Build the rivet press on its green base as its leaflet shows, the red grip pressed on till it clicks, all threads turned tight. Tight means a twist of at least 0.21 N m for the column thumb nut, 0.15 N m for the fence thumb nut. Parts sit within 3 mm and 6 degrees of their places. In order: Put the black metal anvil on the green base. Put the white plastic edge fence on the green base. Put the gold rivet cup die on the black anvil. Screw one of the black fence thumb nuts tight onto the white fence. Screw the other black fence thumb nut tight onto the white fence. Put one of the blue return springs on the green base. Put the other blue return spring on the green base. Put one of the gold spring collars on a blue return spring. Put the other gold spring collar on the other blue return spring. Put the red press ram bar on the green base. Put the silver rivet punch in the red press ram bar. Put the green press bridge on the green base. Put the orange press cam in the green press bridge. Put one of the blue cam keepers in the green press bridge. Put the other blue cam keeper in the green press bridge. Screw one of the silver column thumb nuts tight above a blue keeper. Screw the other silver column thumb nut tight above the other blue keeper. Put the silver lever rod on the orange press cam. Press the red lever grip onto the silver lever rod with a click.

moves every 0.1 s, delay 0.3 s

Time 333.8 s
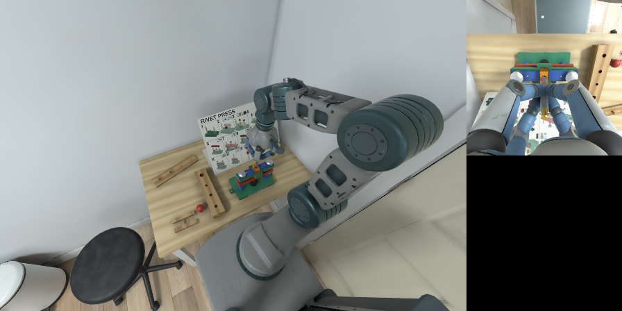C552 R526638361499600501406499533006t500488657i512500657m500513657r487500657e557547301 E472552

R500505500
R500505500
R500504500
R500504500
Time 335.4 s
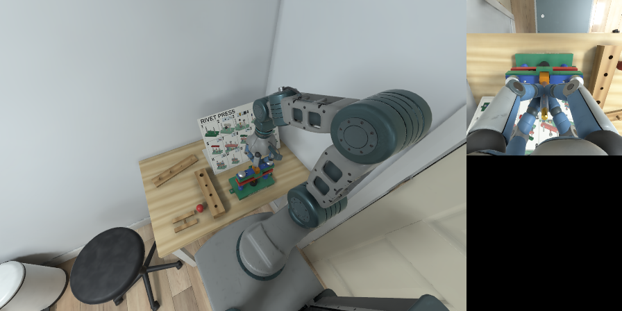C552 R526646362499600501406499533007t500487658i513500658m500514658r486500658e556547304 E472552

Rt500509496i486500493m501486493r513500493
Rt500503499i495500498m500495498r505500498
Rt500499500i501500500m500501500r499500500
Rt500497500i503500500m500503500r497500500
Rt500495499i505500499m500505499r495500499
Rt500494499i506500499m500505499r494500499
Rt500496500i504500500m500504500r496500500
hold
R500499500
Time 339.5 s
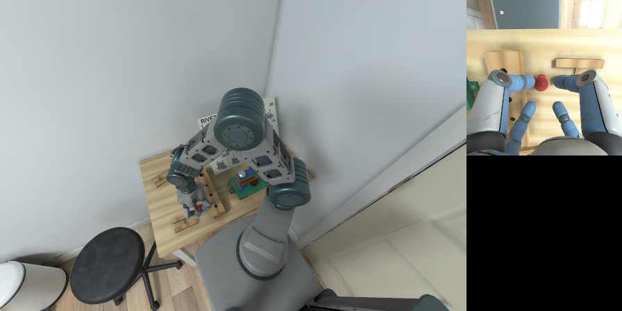C552 R461681330502600501406502534050t500465657i534500657m500535657r466500657e504559322 E472552

hold
hold
R500509500
R500518500
R500522500
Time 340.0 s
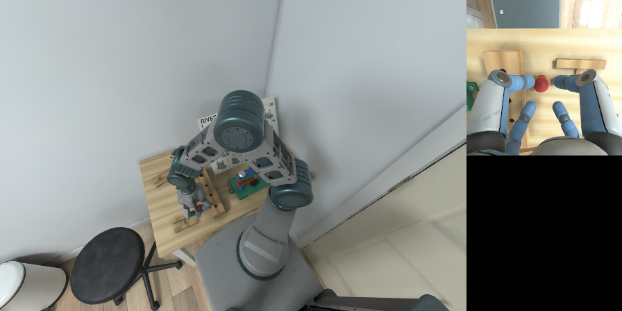C552 R461681330502600501406502533050t500465657i534500657m500535657r466500657e504560322 E472552

R500519500
R500511500
R500504500
hold
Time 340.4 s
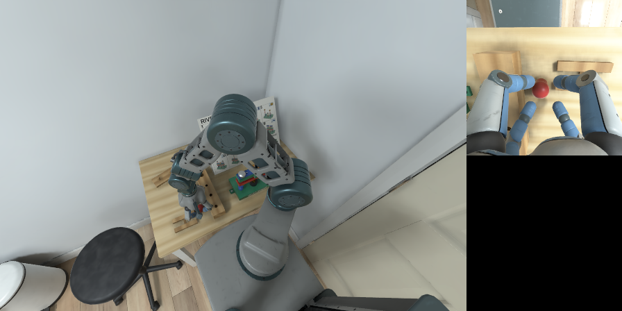C552 R462688330503600501406502533050t500465657i534500657m500535657r466500657e499564323 E472552

hold
Rt500505500i495500500m500495500r504500500
hold
Rt500505500i495500500m500495500r504500500
Rt500505500i495500500m500495500r504500500
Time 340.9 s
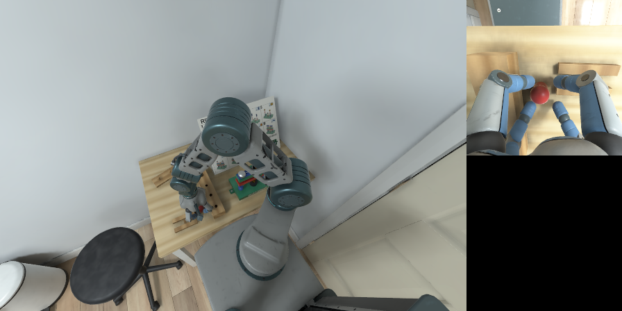C552 R461690330502600501406502533050t500465657i534500657m500535657r466500657e498564323 E472552

Rt500505500i495500500m500495500r504500500
Rt500502500i495500500m500495500r504500500
Rt500499500i495500500m500495500r499500500
Ri495500500m500495500
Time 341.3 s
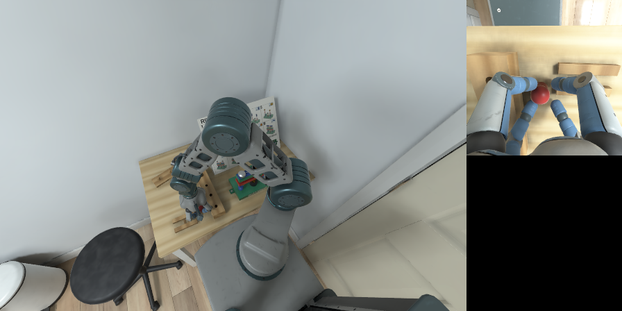C552 R461690330502600501406502533037t500472658i528500657m500528658r471500657e498564323 E472552

Ri495500500m500495500
Ri495500500m500495500
Ri495500500m500495500
Rt500501500i499500500m500499500
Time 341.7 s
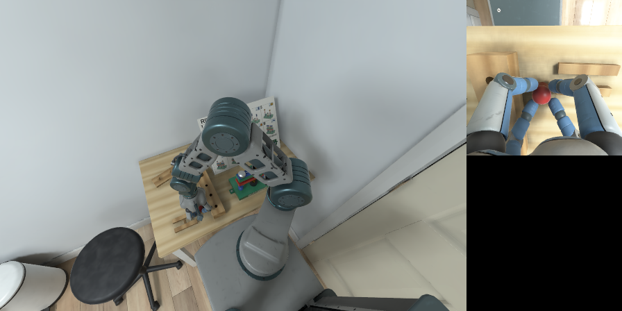C552 R461690330502600501406502533031t500472658i522500657m500522658r470500657e498564323 E472552

Rt500510496i488500493m500487493r514500495
Rt500517492i477500486m500477486r525500488
Rt500521489i471500481m500470480r531500483
Rt500520490i473500483m500472482r530500484
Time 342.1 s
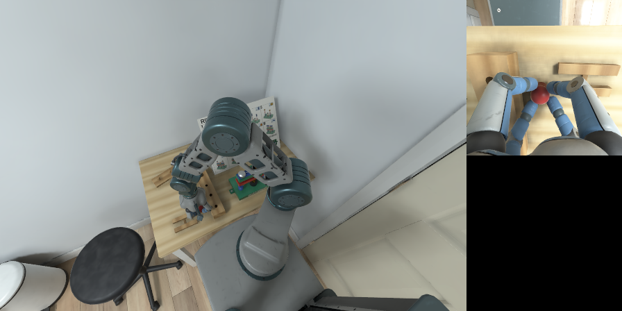C552 R461690330502600501406502533029t500472658i519500658m500519658r470500657e498564323 E472552

hold
hold
R500490501
R501480501
R506467503
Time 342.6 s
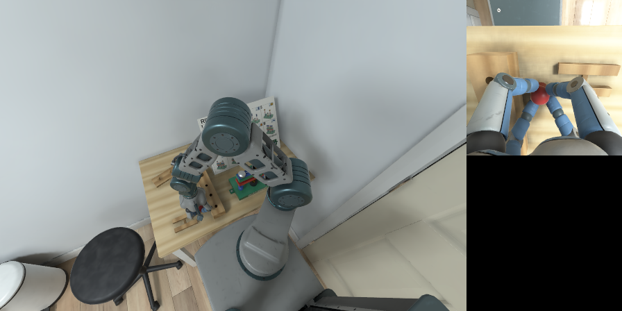C552 R461690330502600501406502533024t500474656i516500656m500517656r472500657e498564323 E472552

R511459505
R517455509t500521490i472500482m500471481r532500483
R523455511501500500500t500523487i469500478m500467477r535500479
R528457514t500526486i465500475m500464474r539500476
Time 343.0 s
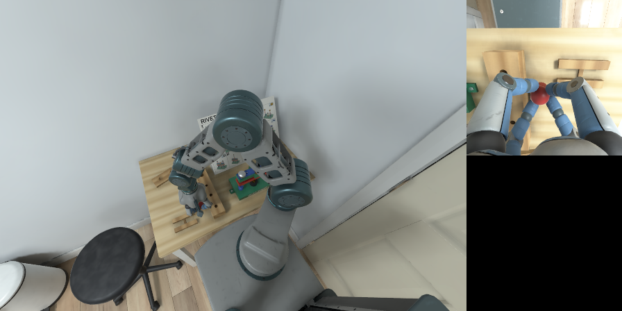C552 R464678331502600501406501533024t500474656i516500656m500517656r472500657e508557322 E472552

R532460516501500499500t500527485i464500473m500463472r540500474
R535463518501500499500
R536465518
R537466519501500499500
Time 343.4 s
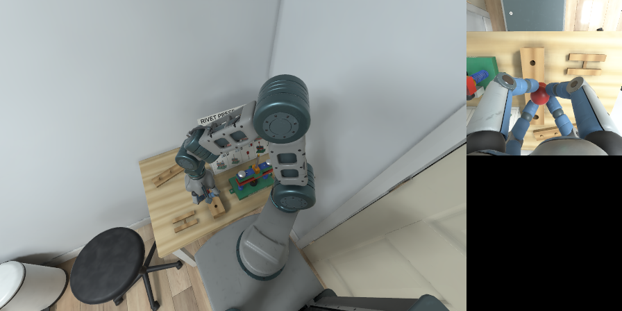C552 R475660336502600503406501533023t500474656i516500656m500517656r472500657e528550319 E472552

R538468520
R540470520501500499500
R540470520
R540470520501500499500
